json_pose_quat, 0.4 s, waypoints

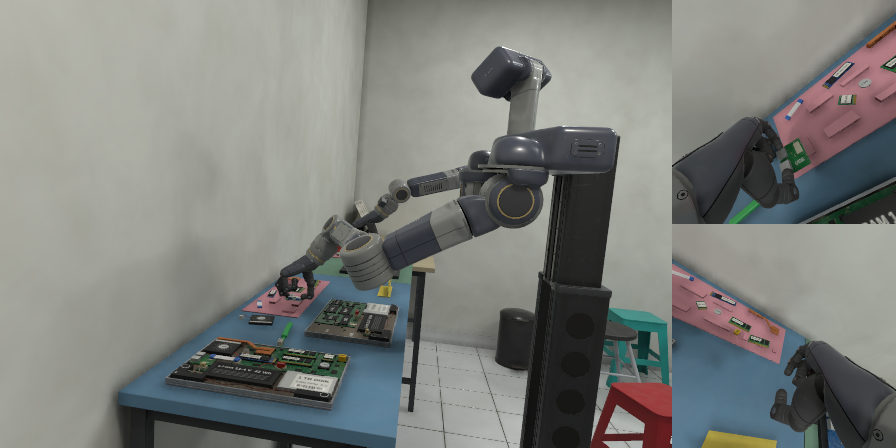R 432 -429 151, 0 1 -100, 98 -20 0, 12, tips 18 28 106, 17 66 108, 6 43 74, -10 41 66, -21 39 60. L 569 -65 46, 0 0 -100, -100 2 0, 18, tips 17 -23 107, 17 -69 108, 7 -45 64, -10 -41 58, -22 -41 53. Base. Camera 261 1132 404, 17 -98 -11, -98 -18 7
{"right": {"position": [0.432, -0.429, 0.151], "rotation": [0.004, -0.776, -0.631, -0.003], "gripper": 0.012, "thumb": [0.018, 0.028, 0.106], "index": [0.017, 0.066, 0.108], "middle": [0.006, 0.043, 0.074], "ring": [-0.010, 0.041, 0.066], "little": [-0.021, 0.039, 0.060]}, "left": {"position": [0.569, -0.065, 0.046], "rotation": [0.001, 0.699, -0.715, 0.001], "gripper": 0.018, "thumb": [0.017, -0.023, 0.107], "index": [0.017, -0.069, 0.108], "middle": [0.007, -0.045, 0.064], "ring": [-0.010, -0.041, 0.058], "little": [-0.022, -0.041, 0.053]}, "base": [0.000, 0.000, 0.000]}

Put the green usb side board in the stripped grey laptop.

{"right": {"position": [0.432, -0.428, 0.152], "rotation": [0.003, -0.776, -0.631, -0.003], "index": [0.017, 0.067, 0.108], "middle": [0.006, 0.043, 0.075]}, "left": {"position": [0.486, 0.000, 0.045], "rotation": [0.013, 0.696, -0.718, 0.014], "gripper": 0.003, "thumb": [0.017, -0.025, 0.105], "index": [0.018, -0.064, 0.106], "ring": [-0.010, -0.042, 0.057], "little": [-0.021, -0.040, 0.053]}}
